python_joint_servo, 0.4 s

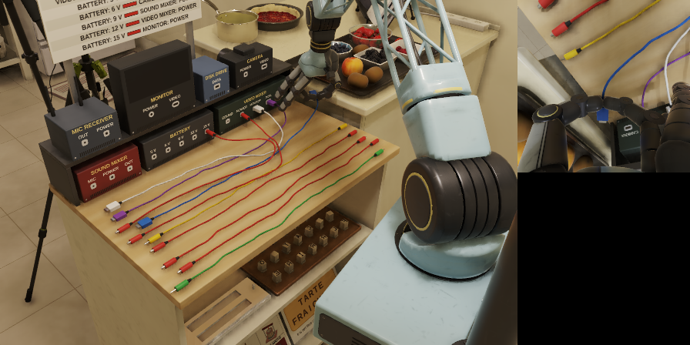R joints 43 49 -1 82 0 43 -93, 637 -570 86, 7 -9 -99, 66 75 -3, 0, tips 0 -13 158, 30 117 164, 0 8 161, -30 117 163. Torso joints 492. Camera -56 687 832, 48 -66 -59, -81 -59 0
arm.servo_j([0.758, 0.849, -0.023, 1.435, -0.004, 0.743, -1.627])
arm.gripper.move(0.000)
arm.move_thumb(0.000, -0.013, 0.158)
arm.move_index(0.030, 0.117, 0.164)
arm.move_middle(0.000, 0.008, 0.161)
arm.move_ring(-0.030, 0.117, 0.163)
torso.move(0.492)

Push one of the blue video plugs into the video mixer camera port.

arm.servo_j([0.794, 0.902, 0.061, 1.334, -0.081, 0.803, -1.872])
arm.move_thumb(0.000, -0.010, 0.156)
arm.move_index(0.030, 0.118, 0.163)
arm.move_middle(0.000, 0.002, 0.157)
arm.move_ring(-0.030, 0.116, 0.164)
